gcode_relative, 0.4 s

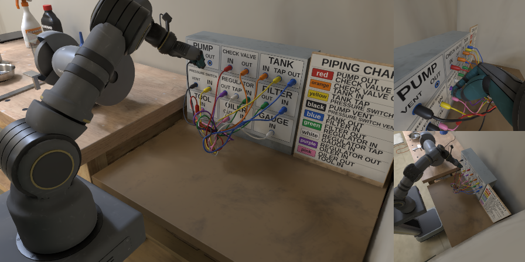R 629 89 236, 67 -1 -74, -1 -100 0, 0, tips 12 33 105, 15 42 105, 6 37 58. Base. Camera -119 -444 550, 69 51 -51, 59 -81 -1

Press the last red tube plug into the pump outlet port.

G91 G1 X-26.6 Y0.6 Z9.4 A-1.1 B0.7 C2.6 S9.6
M100 (thumb) -0.2 -14.0 0.9
M100 (index) -1.5 15.5 1.0
M100 (middle) 0.0 0.0 3.9
